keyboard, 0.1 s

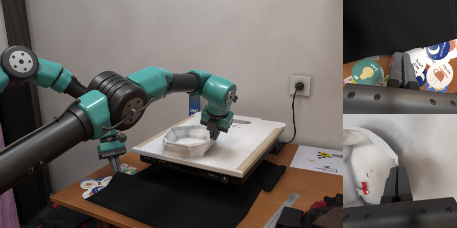R 137 409 1117, -2 89 46, 89 23 -40, 2. L -219 558 1170, 24 85 -47, -88 -1 -48, 2. Camera 602, -1 29 96, 100 3 0

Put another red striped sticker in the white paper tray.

R> z3 L> f6 s1 z3
